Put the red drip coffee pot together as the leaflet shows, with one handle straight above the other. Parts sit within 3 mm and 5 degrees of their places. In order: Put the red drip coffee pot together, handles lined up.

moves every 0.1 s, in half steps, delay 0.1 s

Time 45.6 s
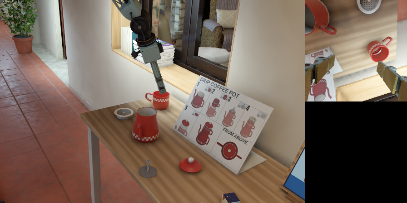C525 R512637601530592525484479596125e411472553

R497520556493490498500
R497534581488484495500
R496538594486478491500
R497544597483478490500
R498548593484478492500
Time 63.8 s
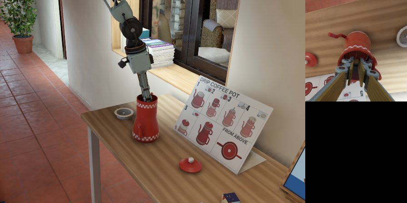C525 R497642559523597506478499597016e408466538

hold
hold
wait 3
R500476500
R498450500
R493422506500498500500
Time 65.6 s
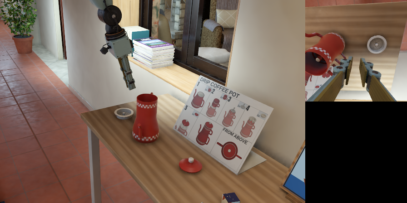C525 R474635588526596510461501592022e391457552

R459582559503488497500
R464588556504490499500
R471590550504490499500
R481588540
R487580532501496498500
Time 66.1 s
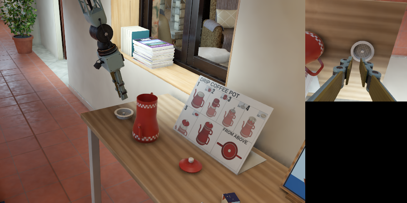C525 R465657602527595515451500587022e400468567

R494566524
R499552513502498500500
R499528506
hold
hold
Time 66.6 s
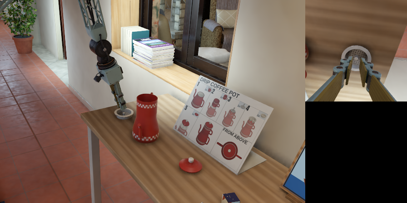C525 R463672607527595516449500586022e408480575

hold
R504516501500500500508
R509532504
R512540505
R512534505
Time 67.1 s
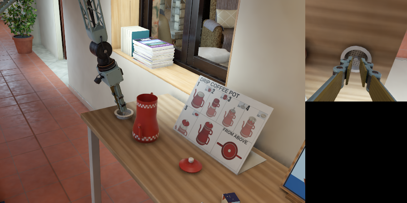C525 R464676608527595516449500586023e411483576

R507524504
R507520504
hold
hold
hold
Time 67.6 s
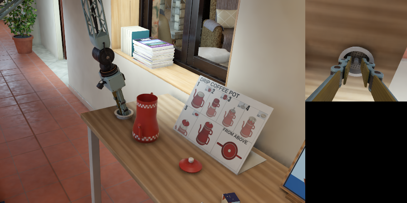C525 R466682609527595516449500586030e415488579

hold
R500502500500500500470
hold
R500500500
hold
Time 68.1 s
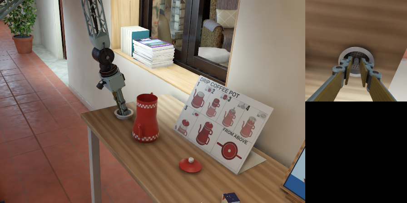C525 R466682609527595516449500586017e415488579

hold
hold
R500496500
R500480500
R500456498
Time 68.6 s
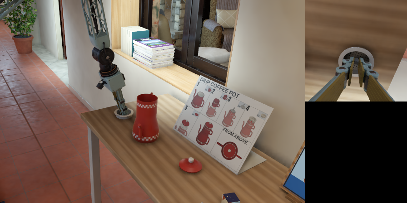C525 R466681609527595516449500586012e415488579

R501428496
R506406492500502500500
R511396485499504502500
R513392478499504502500
R521394468499506502500
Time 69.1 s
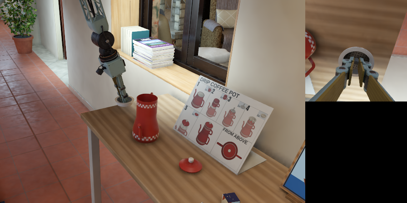C525 R467660607528595516451500587012e404473571

R527396458500508500500
R533406449500508500500
R536414438500510500500
R544424428500514500500
R549434420500514500500
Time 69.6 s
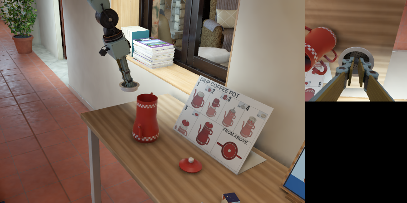C525 R475634594528595514458499591012e391458555

R553448413498516500500
R556460408498516499500
R555478406498516499500
R554492409498516499500
R547508423498514499500
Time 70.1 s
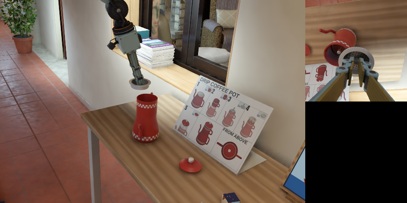C525 R489623571529595511470498595012e390453541

R536520438498512499500
R525526459497508497500
R513528476
R503520489498502499500
R501510498498502499500
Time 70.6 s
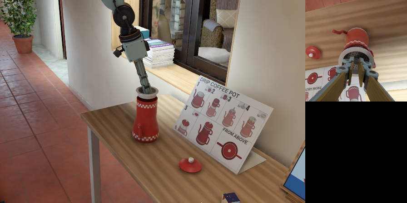C525 R496628558530595509477499597012e397456535

R500500500
hold
R500500500
R500504500
R500508500
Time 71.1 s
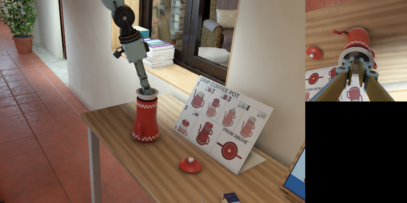C525 R496629558530595507478499597012e397457535

R500512500
R500510502
R500510500
R500510500
R500512500
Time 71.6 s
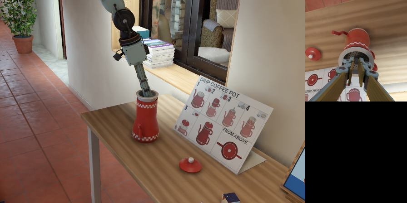C525 R496632558530595507478500597012e399458536

R500512500
R500510500
R500510500
R500510500
R500510500
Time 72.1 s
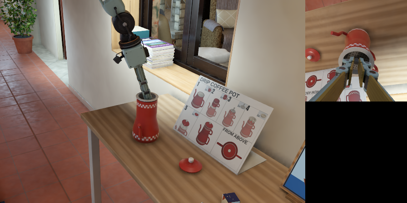C525 R496635558530595508478499597012e401460536

R500506500
hold
hold
R500502500500500500513
hold
hold
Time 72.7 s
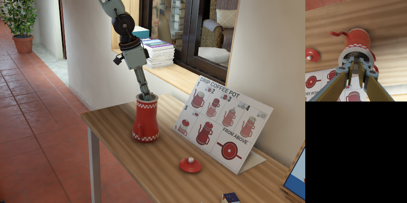C525 R496636558531595507478500597015e402460536

hold
hold
hold
R500476500
R503452495
R513434478500504500500
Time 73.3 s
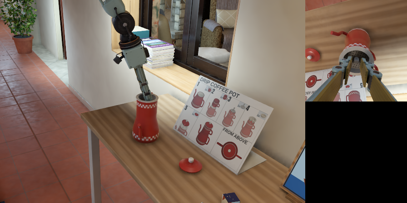C525 R496633558531595507478500597026e401460536

R530438456500508500500
R547460431500510500500
R560488415500512500500
R565516412500514498500
R563530413500514498500
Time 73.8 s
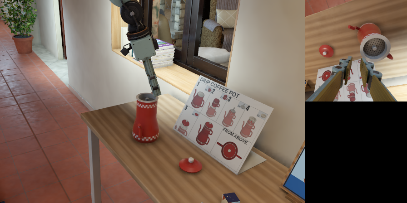C525 R507622543531595505485499599026e398457528

R561538413499514496500
R562550415497512497500
R557556420497512495500
R556560425499512494500
R555570429499510494500
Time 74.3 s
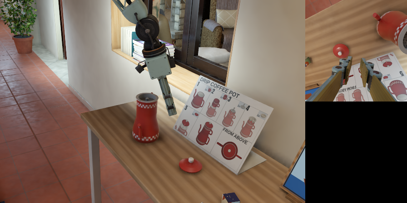C525 R522634521532595502496499600026e412467518

R552578434497508495500
R548582443497508495500
R543584450497508495500
R536584460
R529578474499504494500
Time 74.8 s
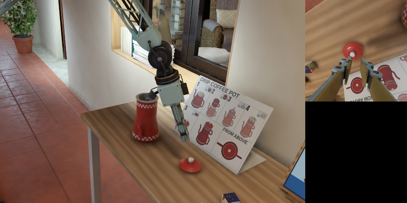C525 R535655506533594500503499600026e429484510

R519566485
R513552493
R505530497
R502510500
hold
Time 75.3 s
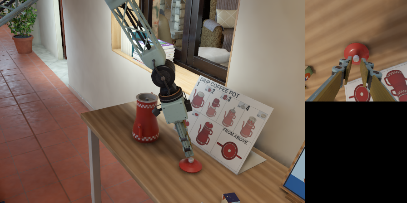C525 R540668503535594499505499600026e437495507

hold
R506516501498500500519
R512530499
R515538501
R510532500
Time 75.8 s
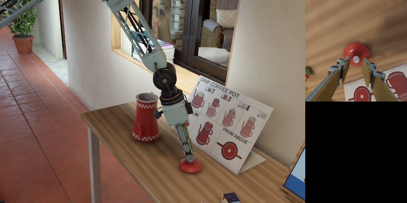C525 R541672503534594498505500600044e439498508

R508522500
R508518498
R504508499
hold
hold
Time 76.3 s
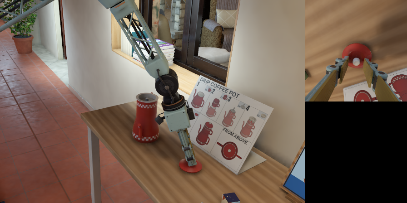C525 R543677503535594498505500600045e442503508

hold
R500500500500500498460
R500500500500500500460
R500500500500500500460
R500500500500500500460
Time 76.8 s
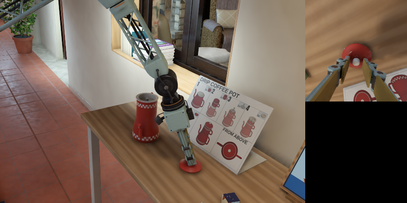C525 R543677503535594498505500600033e442503508

hold
hold
R500496500
R500480500
R500456500
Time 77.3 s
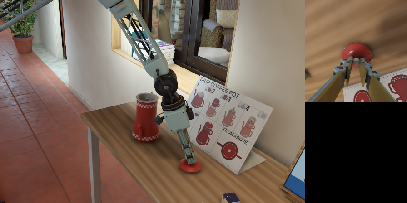C525 R543676503535594498504500600020e442503508

R497428505
R492408510
R485396516500498502500
R479394524
R473398533500496502500
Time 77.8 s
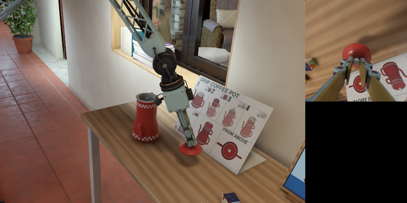C525 R540654505536593498504500600020e433489509

R467402543500494502500
R457410552500494502500
R451418559501492504500
R444428567501490504500
R439436572501490504500
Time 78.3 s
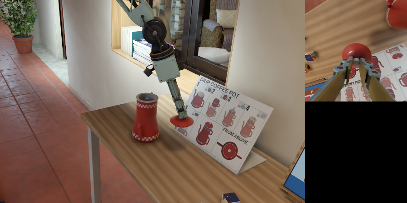C525 R530630518537593500498500600020e416471515

R434448578501490504500
R431458581501488504500
R430470585501488504500
R428478585501486504500
R430488585501486504500
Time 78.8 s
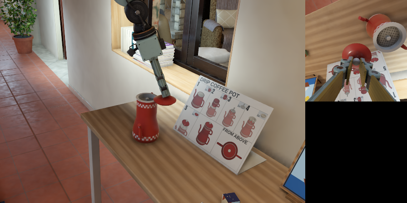C525 R512618539536593503489501599020e400457525

R433500580503486503500
R443512569503488503500
R452518555501490504500
R468524539
R481526523503496503500
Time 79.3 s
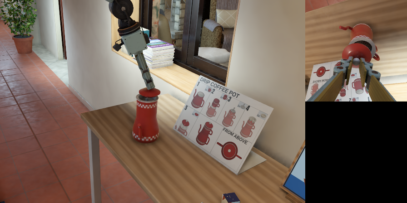C525 R497620556535593506479501598020e391452533

R492518510
hold
hold
hold
R500502502
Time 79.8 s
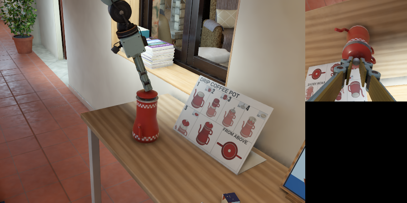C525 R496622558534594508478500598020e392453534

R500504502
R502508500498498500500
R500510500
R500510500500500500500
R500508500
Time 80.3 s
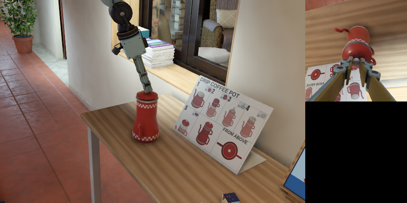C525 R496624558533594508477500597020e393454535

R500508500
R500508500
R500508500
hold
R500502500
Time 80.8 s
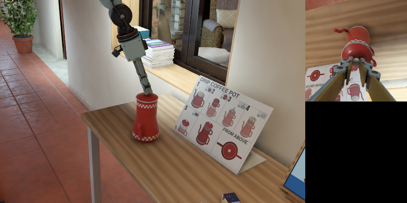C525 R496626558534594508477500597020e395455535

hold
hold
R500502500500500500536
hold
hold
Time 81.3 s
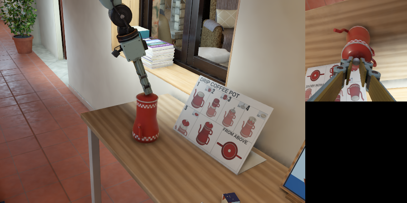C525 R496626558534594507477500597022e395455535

hold
hold
hold
R498488499
R496464499
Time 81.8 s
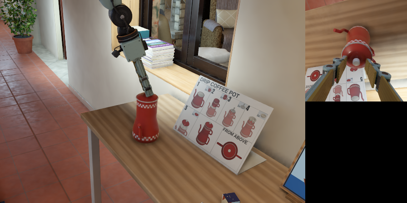C525 R496627558534594508477500597056e395455535

R481440496
R459422491
R441420486
R434422483
R437436486
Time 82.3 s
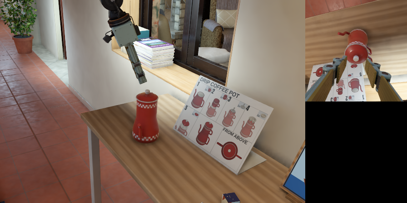C525 R486609556535593508477500597056e380446532

R446446488
R463464491
R485484496
hold
hold
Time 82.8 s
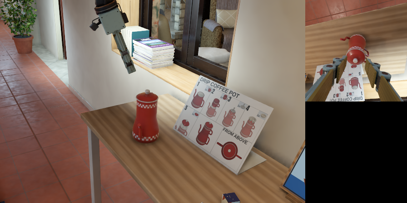C525 R476599554535593508477500597056e364438528

hold
hold
hold
hold
hold
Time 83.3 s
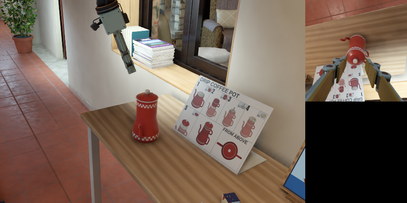C525 R476599554534594508477500597056e365438528

hold
hold
hold
hold
hold
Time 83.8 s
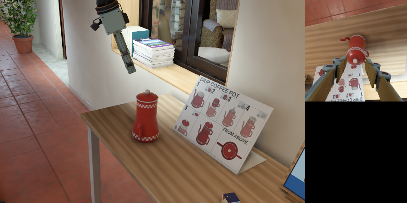C525 R476599554534594508477500597056e365438528

done
